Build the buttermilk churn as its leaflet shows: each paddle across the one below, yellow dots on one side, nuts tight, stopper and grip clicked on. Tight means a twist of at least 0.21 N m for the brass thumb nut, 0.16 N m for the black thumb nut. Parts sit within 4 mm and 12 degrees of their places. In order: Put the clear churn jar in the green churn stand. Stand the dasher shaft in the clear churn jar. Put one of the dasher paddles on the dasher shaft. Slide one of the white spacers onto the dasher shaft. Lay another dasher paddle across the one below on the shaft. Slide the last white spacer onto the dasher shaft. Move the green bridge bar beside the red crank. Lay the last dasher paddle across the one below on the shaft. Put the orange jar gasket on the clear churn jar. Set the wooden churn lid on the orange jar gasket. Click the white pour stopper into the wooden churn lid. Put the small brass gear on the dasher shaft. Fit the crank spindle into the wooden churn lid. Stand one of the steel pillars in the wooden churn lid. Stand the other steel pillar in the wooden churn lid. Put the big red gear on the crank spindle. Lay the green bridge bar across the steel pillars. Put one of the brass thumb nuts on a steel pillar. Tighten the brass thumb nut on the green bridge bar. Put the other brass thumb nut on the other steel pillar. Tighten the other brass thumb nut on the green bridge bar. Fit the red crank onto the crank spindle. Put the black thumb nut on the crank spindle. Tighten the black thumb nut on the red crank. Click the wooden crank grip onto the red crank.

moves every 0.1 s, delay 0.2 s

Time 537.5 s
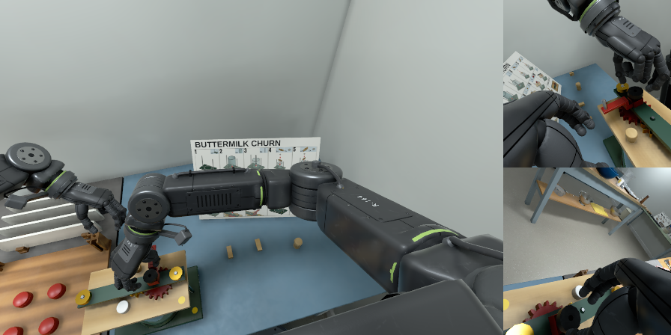C551 R444636286500600501435501424037t512515605i520564606m505564605r491533556l482532550e531594311 L418632310511588455403500476040t512487604i520435606m505434605r492467555l482467550e382566258

L542500481
L533500485
L520500491
hold
L504499498
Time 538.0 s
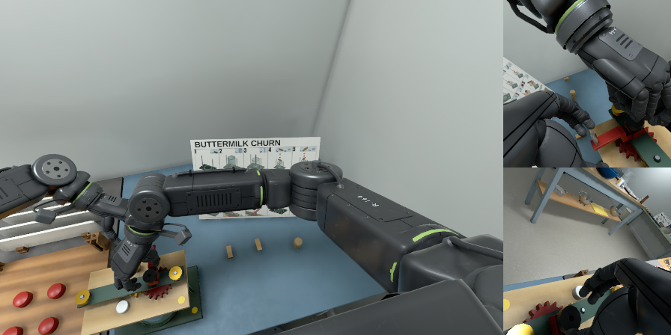C551 R444635286500600501435501424037t512515605i520564606m505564605r491533556l482532550e530594311 L434632303511588455403500476040t512487604i520435606m505434605r492467555l482467550e380565257

hold
hold
hold
L504506501
L507513502
L507519503
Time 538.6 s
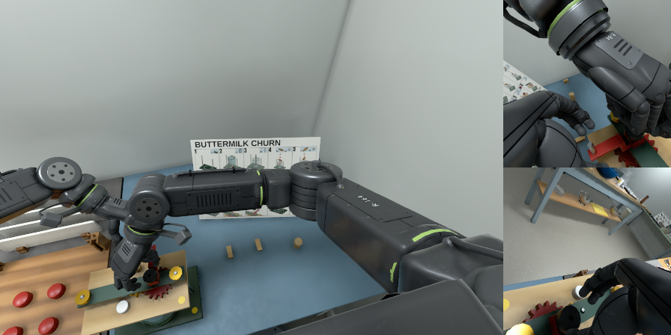C551 R444635286500600501435501424037t512515605i520564606m505564605r491533556l482532550e531594311 L436632302511588454403500476040t512487604i520435606m505434605r492467555l482467550e380565257

L505521501
L501519500
L499516498
L496510498
L495504497e500499500
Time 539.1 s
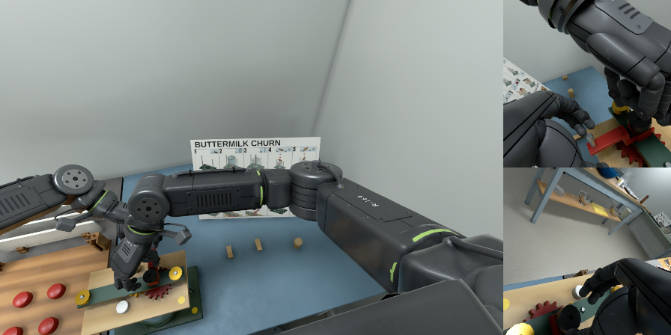C551 R444635286500600501435501424037t512515605i520564606m505564605r491533556l482532550e531594311 L437640303511588454403500476040t512487604i520435606m505434605r492467555l482467550e382569259

L496500498
hold
hold
hold
R502506500499500500500
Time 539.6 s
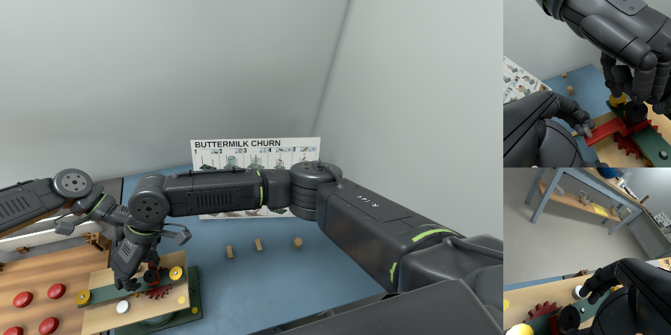C551 R444636286500600501435501424037t512515605i520564606m505564605r491533556l482532550e531594311 L435642302511588454403500476040t512487604i520435606m505434605r492467555l482467550e382570259

R503513500
R503517500
R503516500t500503500i500497500m500498500 L501500499
R502510499t500506500i500494500m500496500
R501505498m500496500
R501501498500501501500t500505500i500494500m500496500 L501499499
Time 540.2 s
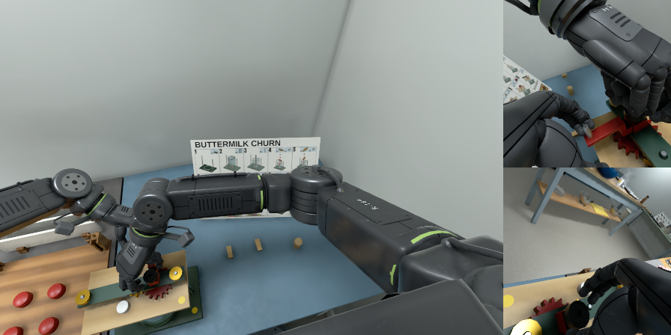C551 R444641286501600499435500424035t512516605i520563606m505564605r491533556l482532550e531596309 L435642302511588454403500476040t512487604i520435606m505434605r492467555l482467550e382570259

R501500499500505501500t500504500m500496500 Lm500501500
R502500499500524500500t500499500m500496501
R502500499501545500500t501506499i499496499m500499500
R502500499500562500500t502517495i499491497m500495497r500500498l500501498
R502499498500569501500t503524492i498489496m500492496l501500498 Lm501501500
